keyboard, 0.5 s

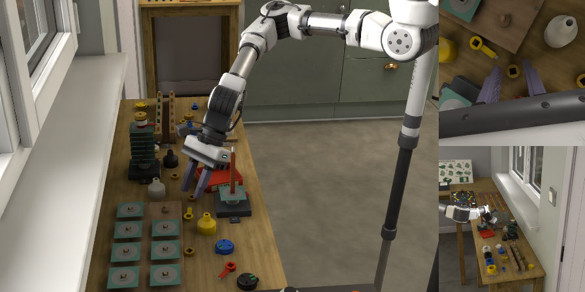R -66 709 1081, -35 87 -36, -71 0 70, 34. Base. Camera 737, 0 48 88, 100 0 0

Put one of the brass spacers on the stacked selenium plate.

> f7
